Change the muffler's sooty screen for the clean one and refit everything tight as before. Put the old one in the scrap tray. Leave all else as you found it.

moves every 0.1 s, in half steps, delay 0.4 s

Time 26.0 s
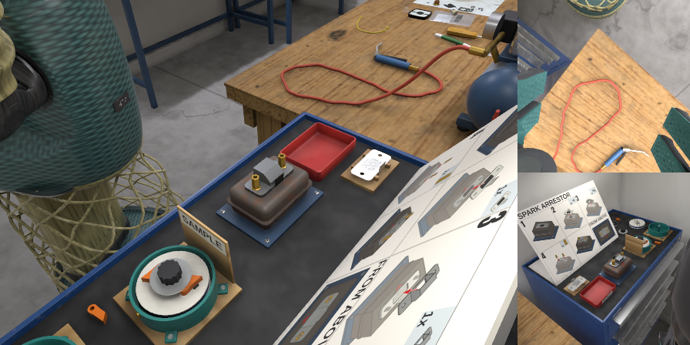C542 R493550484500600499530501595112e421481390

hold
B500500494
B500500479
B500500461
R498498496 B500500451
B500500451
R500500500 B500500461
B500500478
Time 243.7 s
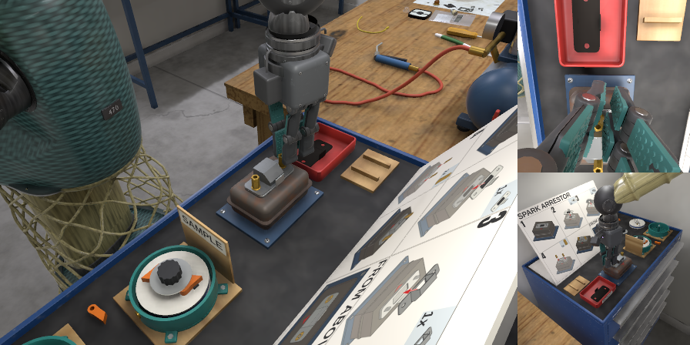C542 R505590365501600502545501411009e396480373

R490500518500392500500e472522410
R485500514500388500500e471528408
R482500512500388500500e472532410
R484500509500404500486e478532422
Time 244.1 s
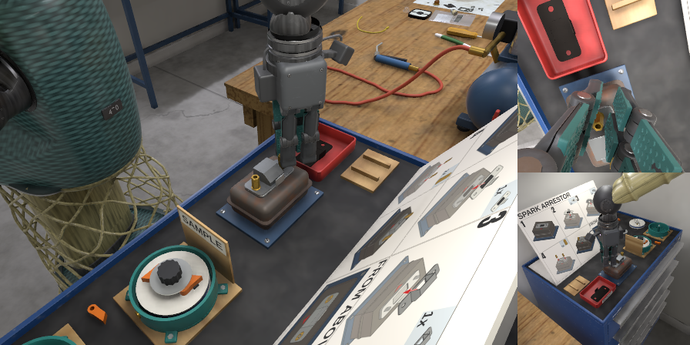C542 R505590364500600500531500405018e398479378

R497500501500482500500e497506483
R509500497502566501500
R516500491502608501500e527470584
R515500489502616501500e528472590
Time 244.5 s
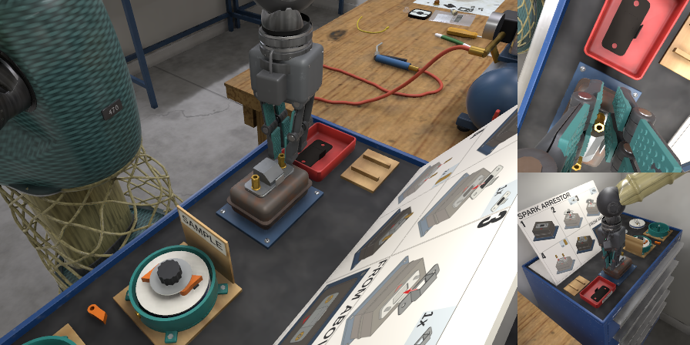C542 R502590367500600500591500459014e392484358

R511500484500618500500e529474595
R507500483499610502500e529478592
R502500489497568501500e520486562
R501500496497526501500
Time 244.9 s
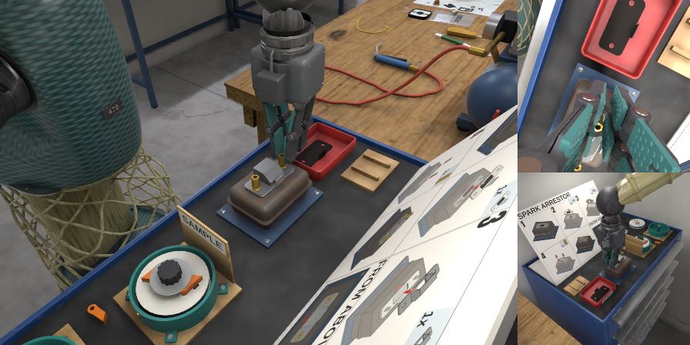C542 R504590366501600501578500438009e393482363

R498500499
hold
R499500502499496502510
R497500508499464502505
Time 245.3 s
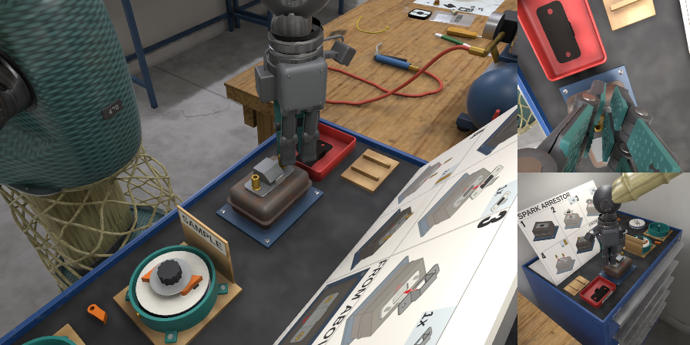C542 R505590363501600501518500402009e398478380

R495500514500428500500e479512442
R493500514500410500500e474518424
R489500512500406500500e474522421
R487500513500406500500e476524423
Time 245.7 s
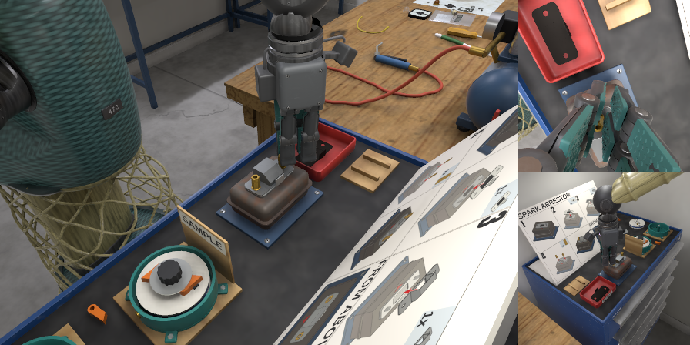C542 R505590363500600500522500402019e398478378

R485500511500412500500e478526429
R491500506500446500500
R499500502500482500486
hold
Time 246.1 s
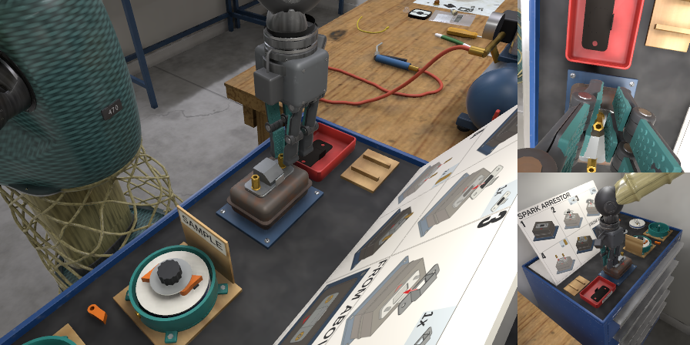C542 R504590366500600500572500431014e394482366

hold
hold
R499498502500506500500
R503498499502530501500
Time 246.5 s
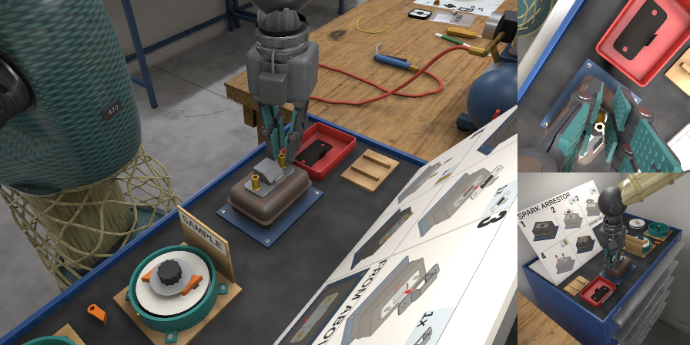C542 R502590367500600500594500466014e391485357

R507498497502556501500e513484541
R509498494500570500500
R509498494498574499500e517480560
R508498491498574499500e517482560
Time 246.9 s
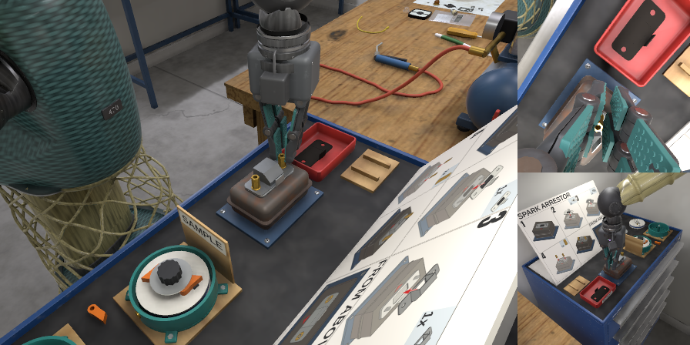C542 R502590367500600500594500465009e391485357

R507498490500574500500e519484561
R505498489499574502500e520484562
R502498489499568502500e522484574
R502498494498542499500e514488558
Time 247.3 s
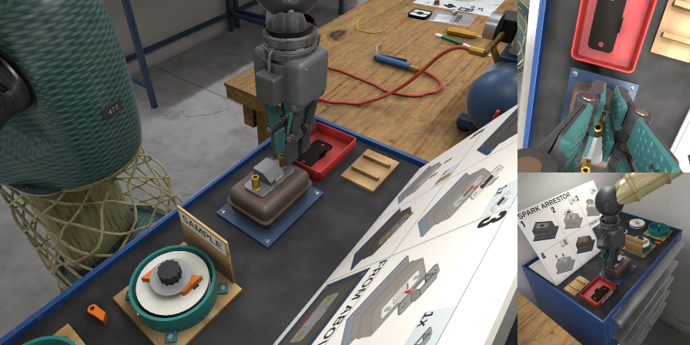C542 R504590366501600501569500427009e394481366

R501498498498516499500
R500498500
hold
R499498502499500502510
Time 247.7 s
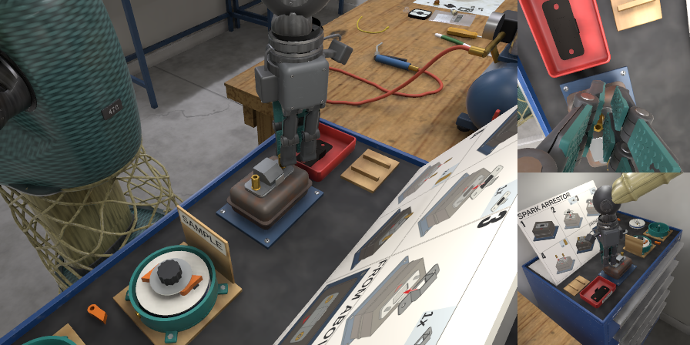C542 R505590363500600501523501403011e399478379

R499498502500500500505
hold
hold
R500498500
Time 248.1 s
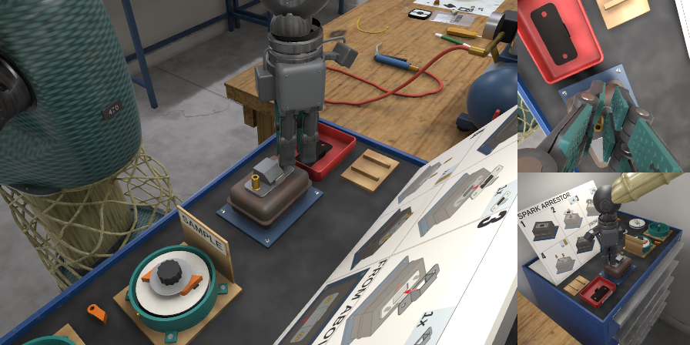C542 R505590363501600500516500401010e399478383

R502480501
R495458504499500502534
R475448519
R454448539e441472522
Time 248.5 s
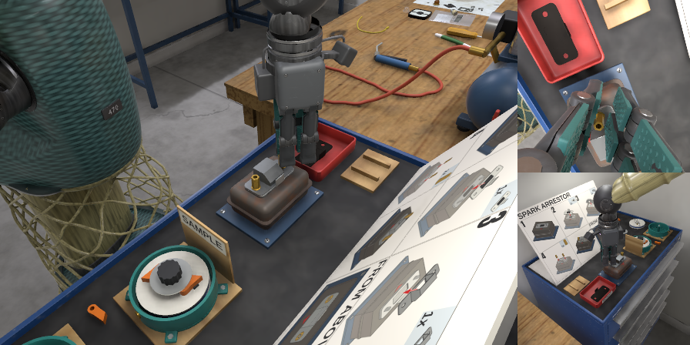C542 R505589363501600500516500401015e399478383

R440448549
R437446549
R442452545
R451458539e440482520
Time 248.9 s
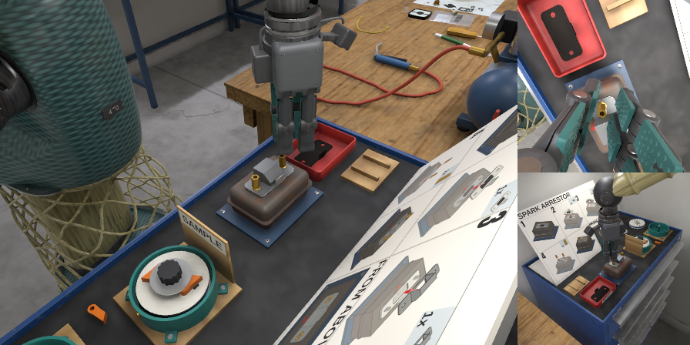C542 R503582365500600500516500401029e395475386

R466470528e452490496
R477480516e464498471
R490492508e482502470
R498498503
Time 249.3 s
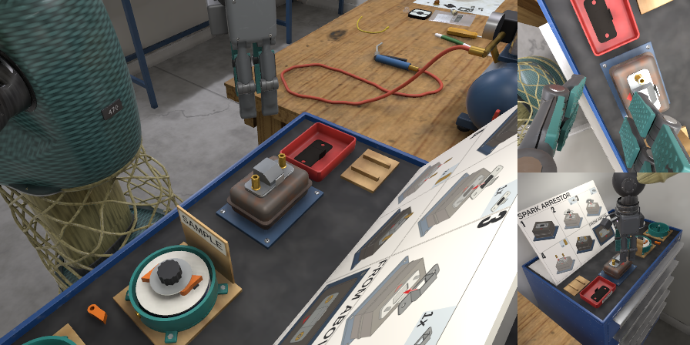C542 R490571375501600500516499401049e380469393

hold
hold
hold
hold
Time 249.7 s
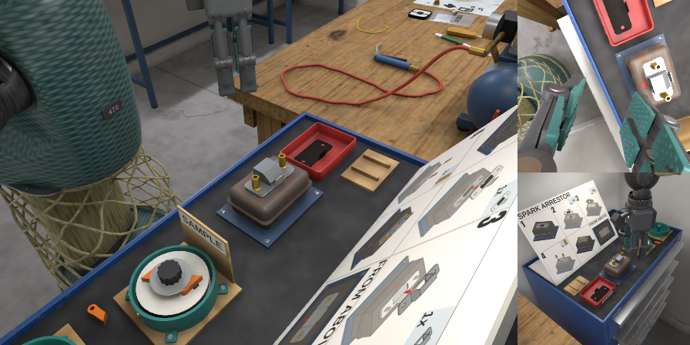C542 R485567379500600500516499401049e372468390

R500500500
R498500499
hold
hold
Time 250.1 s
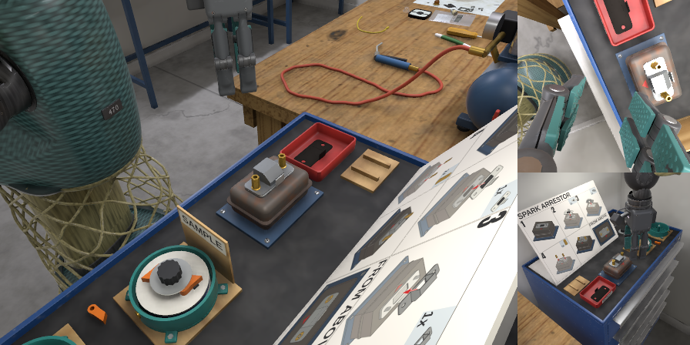C542 R485567379500600500516500401049e372468389

hold
hold
hold
hold
hold
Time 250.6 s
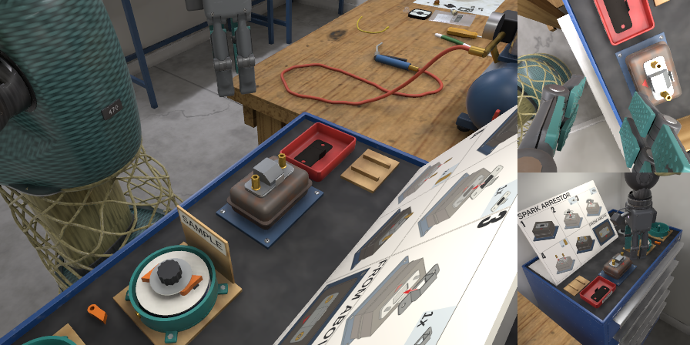C542 R485567379500600500516500401049e372468389

hold
hold
hold
hold
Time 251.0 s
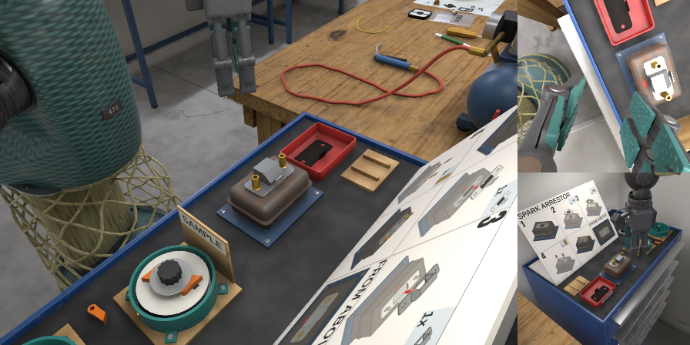C542 R485567379500600500516500401049e372468389

hold
hold
hold
hold
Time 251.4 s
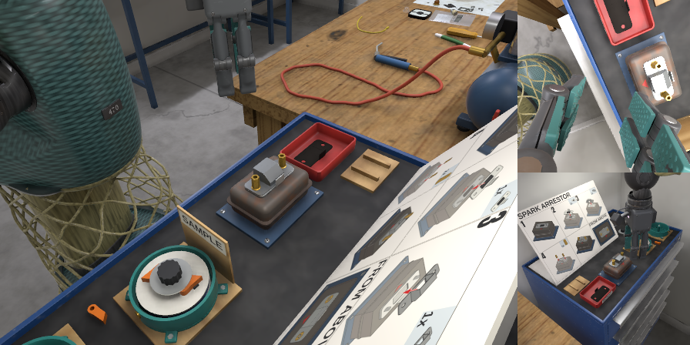C542 R485567379500600500516500401049e372468389

done
